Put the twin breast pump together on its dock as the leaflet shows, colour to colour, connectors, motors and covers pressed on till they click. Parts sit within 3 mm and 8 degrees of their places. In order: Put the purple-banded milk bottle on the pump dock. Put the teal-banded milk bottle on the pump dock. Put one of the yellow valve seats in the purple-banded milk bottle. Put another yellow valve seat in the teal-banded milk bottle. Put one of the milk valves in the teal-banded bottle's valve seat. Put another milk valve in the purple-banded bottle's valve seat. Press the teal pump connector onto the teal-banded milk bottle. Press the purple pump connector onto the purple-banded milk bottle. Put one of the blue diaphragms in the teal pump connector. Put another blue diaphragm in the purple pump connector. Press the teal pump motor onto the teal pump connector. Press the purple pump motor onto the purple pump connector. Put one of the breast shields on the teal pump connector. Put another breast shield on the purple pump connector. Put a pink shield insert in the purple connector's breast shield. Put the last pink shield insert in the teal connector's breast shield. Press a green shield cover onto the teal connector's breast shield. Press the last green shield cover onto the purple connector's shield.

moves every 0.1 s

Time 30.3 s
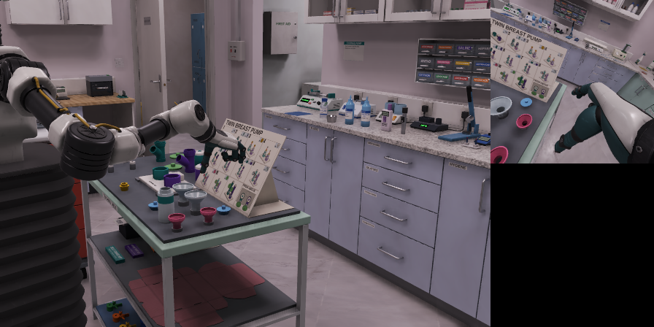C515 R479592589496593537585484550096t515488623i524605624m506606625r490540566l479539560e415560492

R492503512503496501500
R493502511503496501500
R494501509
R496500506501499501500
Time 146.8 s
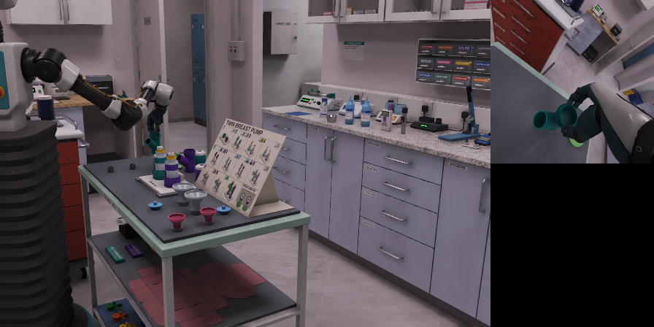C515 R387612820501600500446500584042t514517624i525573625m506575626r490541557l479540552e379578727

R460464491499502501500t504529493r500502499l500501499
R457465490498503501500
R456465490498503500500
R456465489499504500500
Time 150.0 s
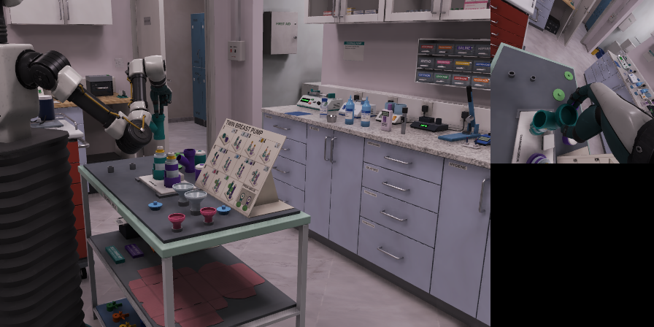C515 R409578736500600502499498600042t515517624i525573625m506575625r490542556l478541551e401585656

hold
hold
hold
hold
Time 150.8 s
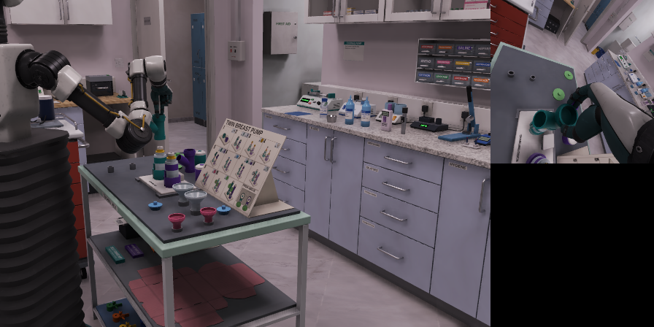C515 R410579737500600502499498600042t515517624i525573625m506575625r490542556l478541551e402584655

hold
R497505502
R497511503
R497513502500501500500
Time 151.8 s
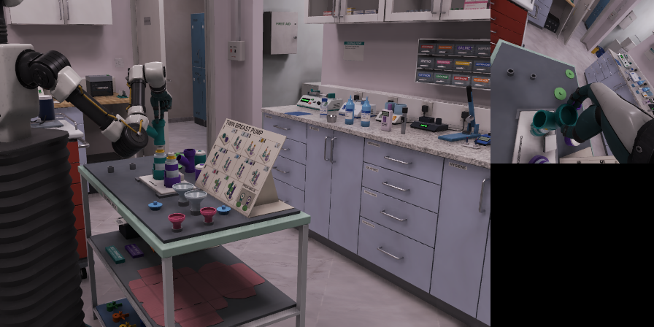C515 R409584738500600502500498600042t515517624i525573625m506575625r490542556l478541551e398588654

hold
hold
R499498501
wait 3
R499502499
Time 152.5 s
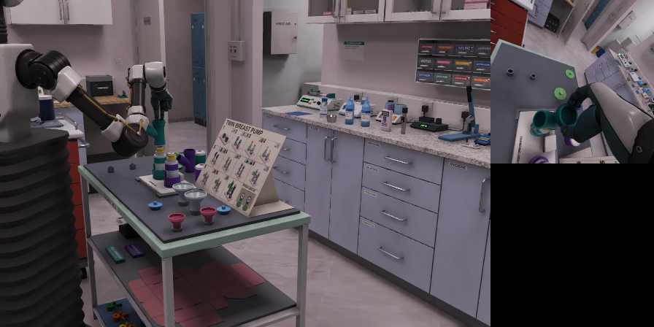C515 R409584738500600502500498600042t515517624i525573625m506575625r490542556l478541551e398588655

R499505498500499500500
R499506498
R498505499
R498506500
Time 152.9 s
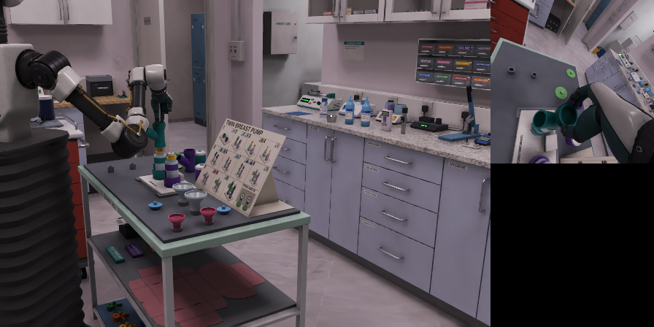C515 R409587738500600502499498600042t515517624i525573625m506575625r490542556l478541551e398589652

R498507500
R499511500
R499514500
R499515500
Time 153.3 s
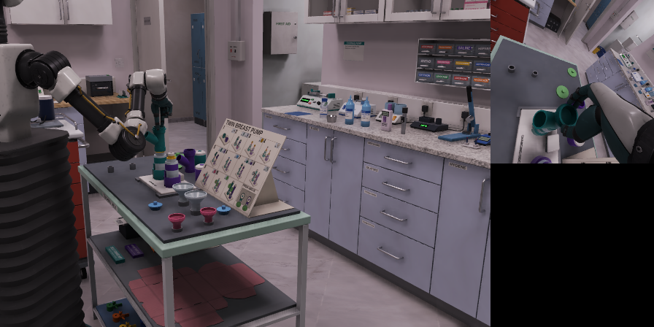C515 R409592738500600502499498600042t515517624i525573625m506575625r490542556l478541551e396591650

R498512500
R498507500
hold
hold
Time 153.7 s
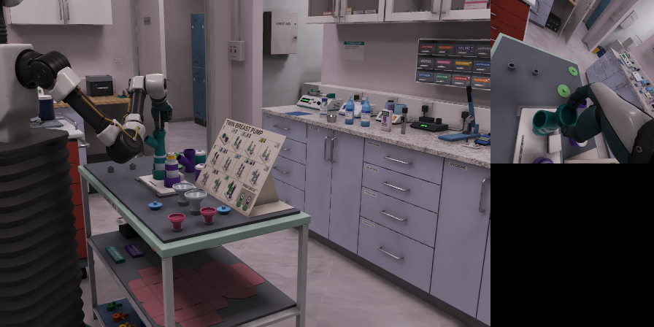C515 R409595738500600502499498600042t515517624i525573625m506575625r490542556l478541551e395592649

hold
R498506498498500501500
R497510497497500501500
R497514496496500502500
R498518496496500502500
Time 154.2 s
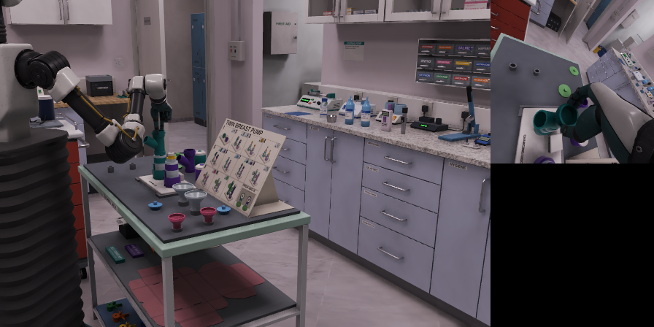C515 R408595737499600501499499600042t515517624i525573625m506575625r490542556l478541551e394592649

R499518496496500502500
hold
R500512498497500501500
R500505500498500500500
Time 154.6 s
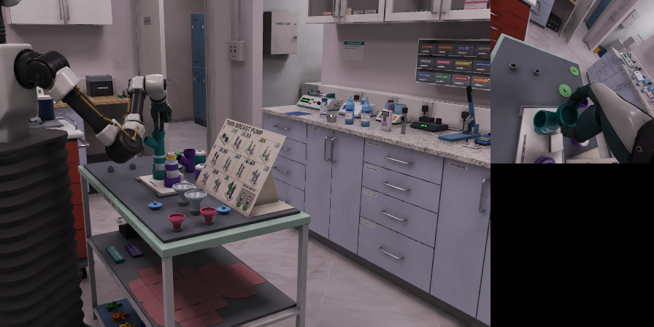C515 R408595737499600501499499600042t515517624i525573625m506575625r490542556l478541551e395592649

R500499501500500499500
R499494502
R499494501500500499500
R498494501
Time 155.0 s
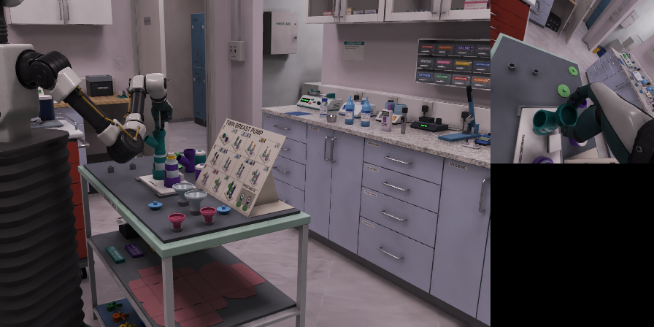C515 R409595738500600501499499600042t515517624i525573625m506575626r490542556l478541551e395592649

hold
hold
hold
R499501500
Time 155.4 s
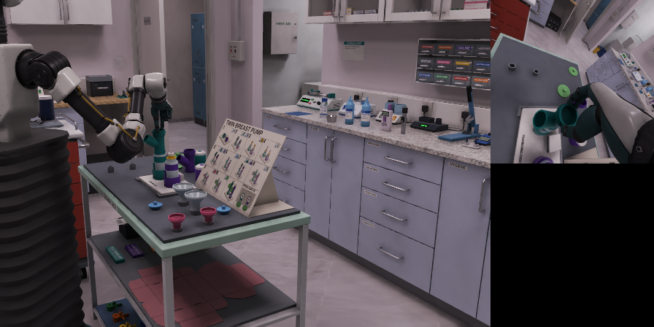C515 R409594738500600501499499600042t515517624i525573625m506575626r490542556l478541551e395592650

R500503500499500500500
R499503500
Rt502529493r500501499
hold
R499499500
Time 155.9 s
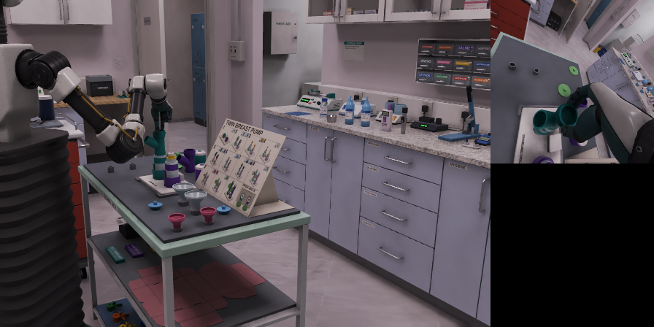C515 R409595738500600501499499600042t515517624i525573625m506575626r490543556l478541551e394592650

hold
Rt501515498i499493499m500492498
Rt501500500i500500501m500499500
Rt500498500i500502500m500502500
Rt500496500i500504500m500505500
Rt500491500i500511499m500511500r500499502l500499501
Rt500488499i499514499m500512499r500496503l500498505
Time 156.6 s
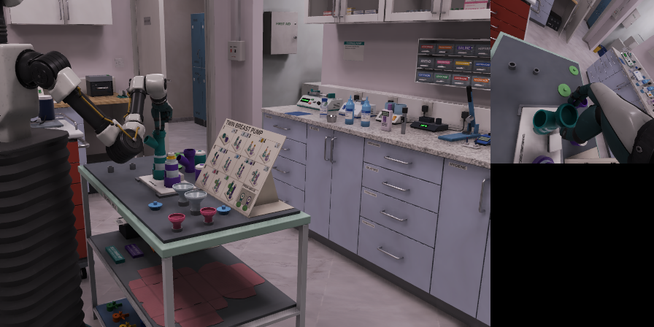C515 R409595738500600501499499600057t515510625i525581626m507583626r490542557l478541551e394592650

Rt500493500i499510500m500508500r500498506l500499504
Ri499504500r500499504l500499503
R499496500i499501500m500501500r500500503l501500502
R500488501r500500502
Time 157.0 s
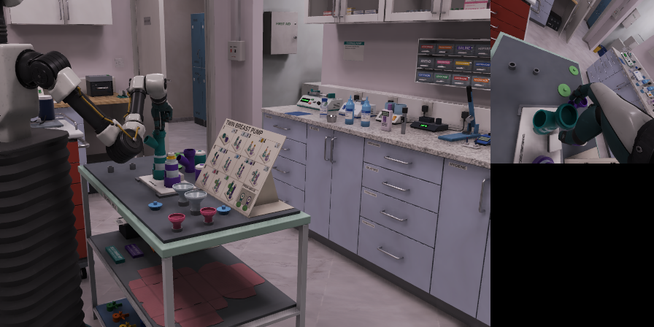C515 R409595738500600500499500600068t515505625i524589625m507588625r490540562l478539556e394592650

R502479504501501500500r500500502l501500502
R510477512502502501500r500500502
R519481520502504501500r500500502l500500502
R528491529503505502500r500500502
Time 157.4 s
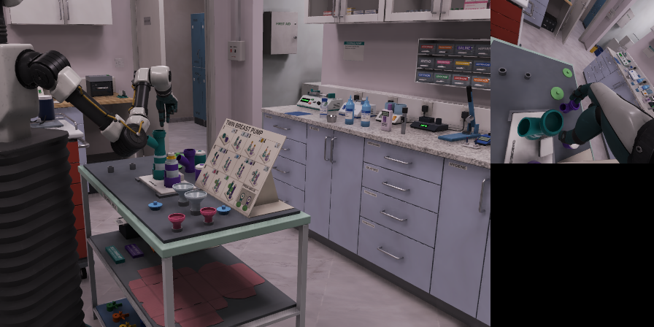C515 R415587743499600503503497600069t515505625i524589625m507589625r490540564l479539558e397589657

R532501534503506502500r500500502l500500502
R533511536503506502500
R531518536502506501500
R528526535501505500500
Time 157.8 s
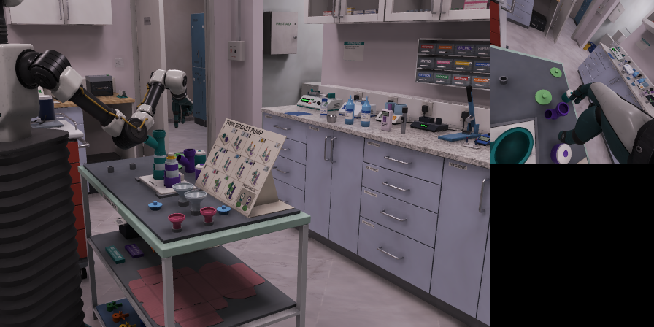C515 R428593758496600506511495599069t515505625i523589625m507589625r490540566l479539559e394585670

R523531534500504499500
R516533531499502498500
R510533527498501498500
R505531522498500497500
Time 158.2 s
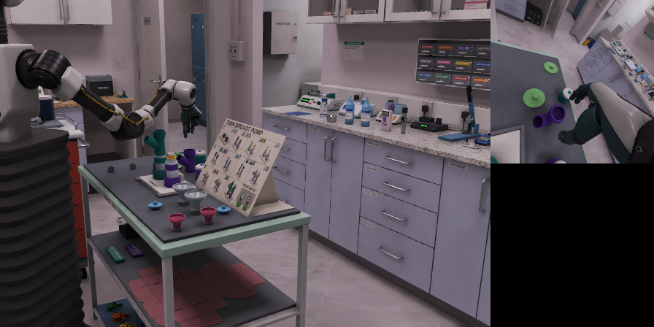C515 R435606770497600504513497599069t515505625i523589625m507589625r490540566l479539559e389582683

R501529517498499497500
R498525513498499497500
R497521509498499498500
R497516506499499498500
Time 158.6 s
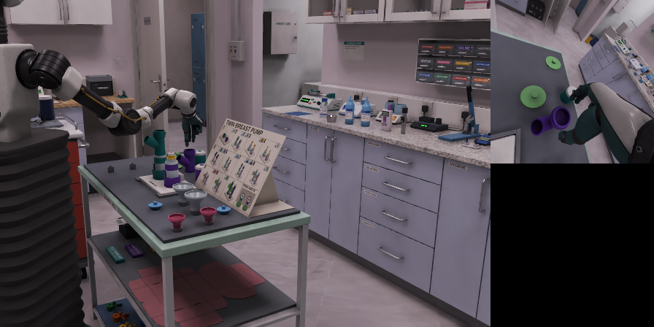C515 R435616775499600500511500599069t515505625i523589625m507589625r490540566l479539559e385579689

R498512502
R498506500
hold
hold
hold
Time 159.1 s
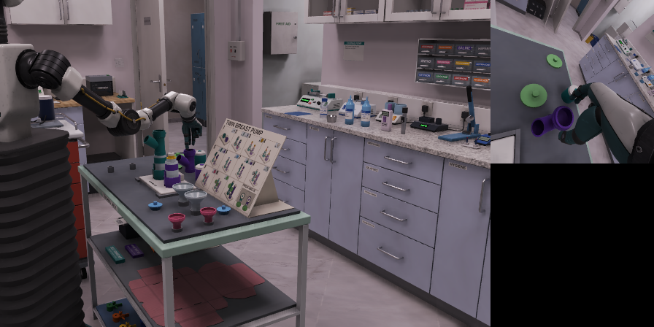C515 R435619776500600501511499599069t515505625i523589625m507589625r490540566l479539559e385579690

R499507499499500500500t500504500i500494500m500495500
R499514499
R498512499t500504500m500495500
R498504499t500504500i500495500m500495500
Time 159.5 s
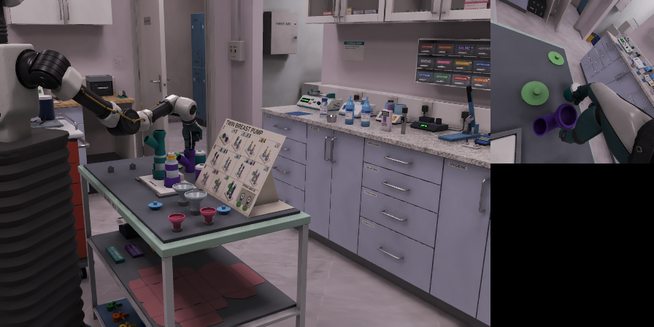C515 R435624776500600499511501599060t515508625i523583625m507584625r490540566l479539559e384579690

R499500499t500504500i500495500m500495500
R499499499t500504500i500495500m500495500
Rt500504500i500495500m500495500
Rt500504500i500495500m500495500
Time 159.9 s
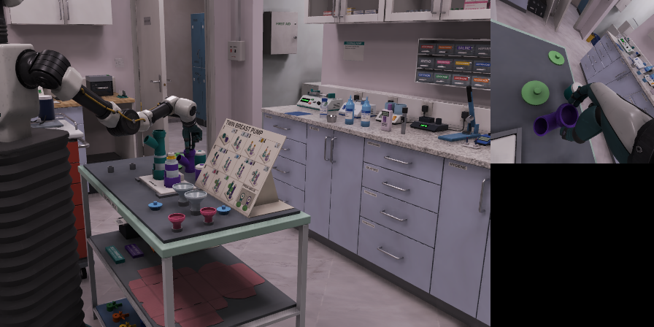C515 R435624776500600500511500599050t515513625i523578625m506578625r490540566l479539559e384579690

Rt500504500i500495500m500495500
Rt500504500i500495500m500495500
Rt500499500i500501500m500498500
Rt501511498i500496499m500496498r500500499l500500499
Rt501523496i499491498m500491497r500500497l500500497
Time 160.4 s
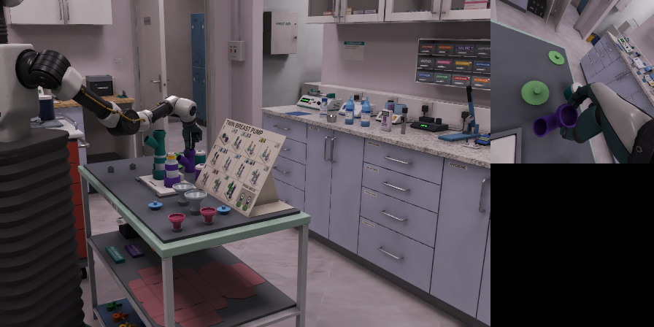C515 R435624776500600500511500599045t515514625i524574625m506574625r490540566l479539559e384579690

R498498498t502531493i499486497m499487496l501500497
Rt502529493m499485495r500500497
Rt503529493i498485497m499483495r500500497l501501498
Rl500500498
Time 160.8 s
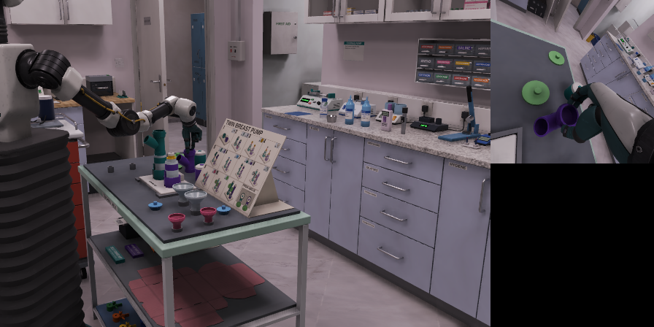C515 R435624775500600500511500599042t515517624i524574625m506575625r490540562l479540556e384580690

Rr500500497l500500498
Rr500500497l500500498
R499492499
R500481498r500501498l500501498
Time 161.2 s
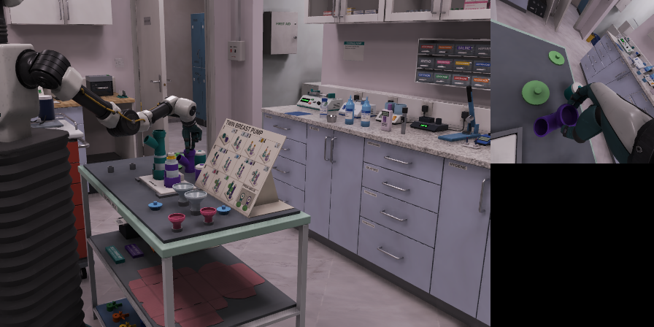C515 R435624775500600499511501599042t515516624i523573625m506575626r490540559l479540553e384580690

R503468495501501500500
R505459489502502501500
R507456482503503502500r499501499l500501499
R506456477503502502500
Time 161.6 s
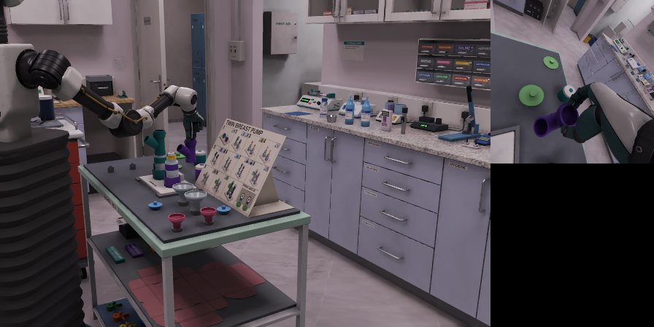C515 R437610772499600502513498599042t515516624i523573625m506575626r490541557l478541552e388580686

R504461476502502502500
R501467478502501501500r500501499
R499473480
R497478483
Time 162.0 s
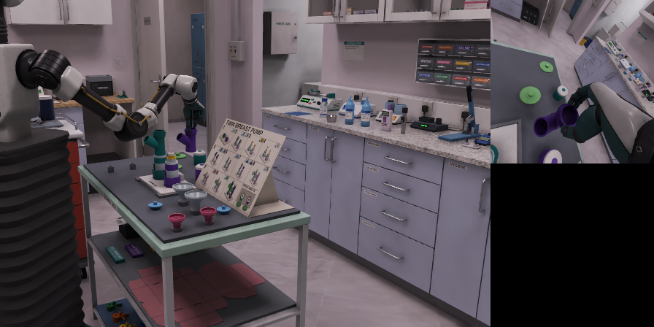C515 R438597763498600505515495599042t515516624i523573625m506575626r490542556l478542551e394581678

R496484488
R497492494
hold
hold
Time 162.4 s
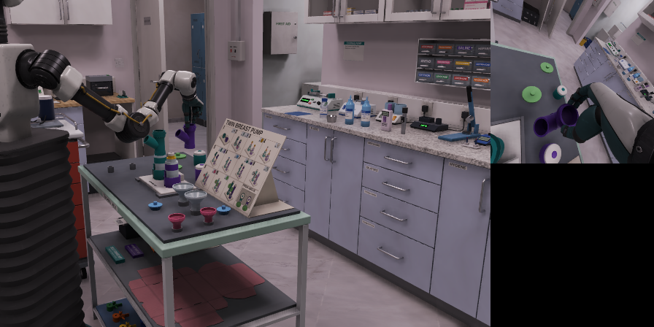C515 R438593760498600505515495599042t515516624i523573625m506575626r490542556l478542551e396581675

hold
B499501499
B494506489
B485514472
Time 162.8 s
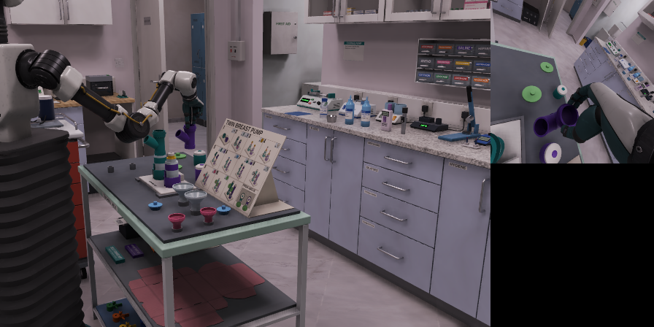C515 R438594759497600505516496599042t515516624i523573625m506575626r490542556l478542551e395581674

R496496497501500500500 B476523455
B471528447
B472526450
B480518464
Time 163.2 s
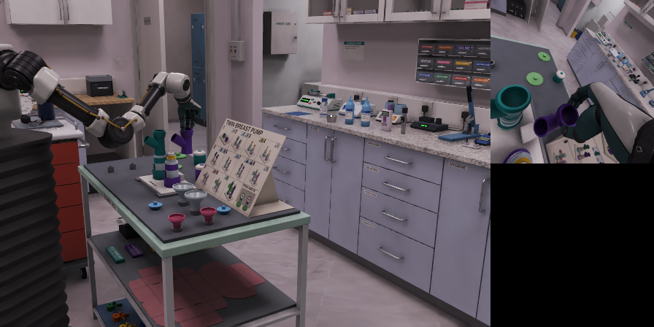C515 R436592731498600506529494595042t515516624i523573625m506575626r490542556l478542551e384582653

B491509483
R508505506
hold
hold
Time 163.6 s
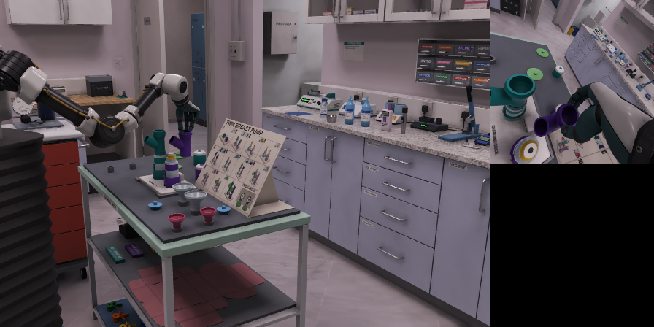C515 R438594727498600506532495595042t515516624i523573625m506575626r490542556l478542551e381581650

hold
hold
hold
hold
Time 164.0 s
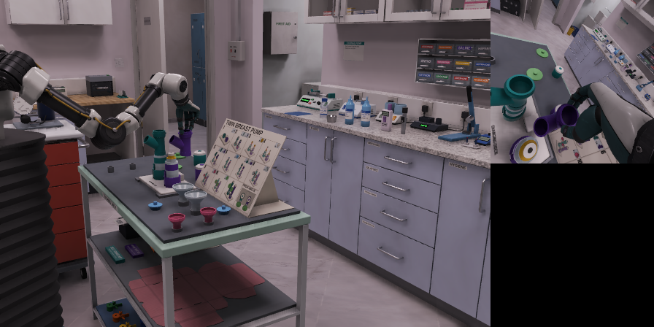C515 R437593726498600506532495595042t515516624i523573625m506575626r490542556l478542551e381581650

hold
hold
hold
R495490493
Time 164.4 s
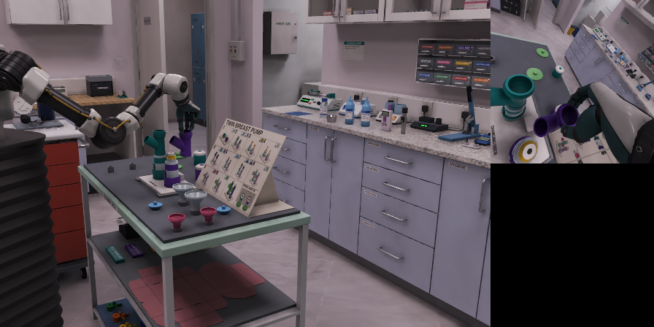C515 R437593726498600506532495595042t515516624i523573625m506575626r490542556l478542551e381581650

R490483486500499499500
R486478480500498499500
R483479478499498500500
R481481479498497499500
